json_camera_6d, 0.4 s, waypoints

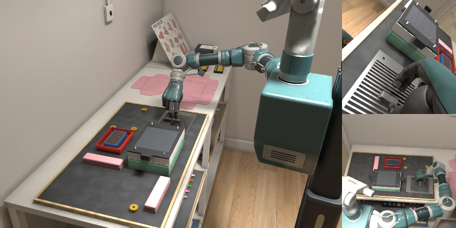R 21 -1 1437, -1 88 48, -30 45 -84, 27, tips 15 26 124, 23 68 125, 6 68 125, -10 40 66, -21 39 60. Base. Camera 743, 2 -88 -48
{"arm": {"position": [0.021, -0.001, 1.437], "rotation": [0.955, 0.151, -0.257, -0.298, 0.454, -0.840], "gripper": 0.027, "thumb": [0.015, 0.026, 0.124], "index": [0.023, 0.068, 0.125], "middle": [0.006, 0.068, 0.125], "ring": [-0.010, 0.040, 0.066], "little": [-0.021, 0.039, 0.060]}, "base": [0.000, 0.000, 0.000]}

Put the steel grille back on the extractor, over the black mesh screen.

{"arm": {"position": [0.020, 0.015, 1.446], "rotation": [0.952, 0.153, -0.265, -0.306, 0.452, -0.838], "gripper": 0.027, "thumb": [0.015, 0.026, 0.124], "index": [0.023, 0.067, 0.125], "middle": [0.006, 0.068, 0.125], "ring": [-0.010, 0.040, 0.066], "little": [-0.021, 0.039, 0.060]}, "base": [0.000, 0.000, 0.000]}
